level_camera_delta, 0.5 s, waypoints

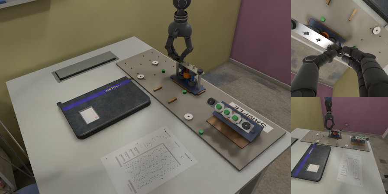R 126 559 961, -2 100 1, -89 -3 46, 13, tips 0 -18 177, 15 17 178, -15 17 178. Base. Camera 705, -4 65 76, 100 7 0

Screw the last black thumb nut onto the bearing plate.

R497501498500606500487t500509497i500494498m500494498 B500500500
